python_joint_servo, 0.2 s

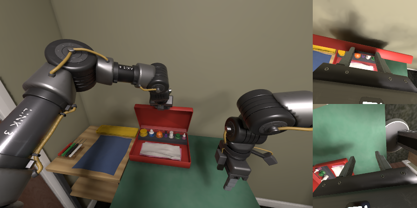R joints 119 24 -108 122 -71 20 93, 440 -158 193, 0 1 -100, -100 -7 0, 60. L joints 123 9 -120 85 -60 -11 -10, 719 115 300, 72 5 -70, 7 -100 0, 60. Torso joints 684. Base. Camera 139 20 610, 87 20 -45, 22 -98 0
right.servo_j([2.082, 0.417, -1.890, 2.124, -1.232, 0.344, 1.619])
right.gripper.move(0.060)
left.servo_j([2.141, 0.156, -2.094, 1.485, -1.048, -0.192, -0.170])
left.gripper.move(0.060)
torso.move(0.684)
base.move(0.000, 0.000, 0.000)

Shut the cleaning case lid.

right.servo_j([2.082, 0.416, -1.890, 2.122, -1.232, 0.345, 1.617])
left.servo_j([2.158, 0.173, -2.095, 1.681, -1.085, -0.254, -0.018])
left.gripper.move(0.050)
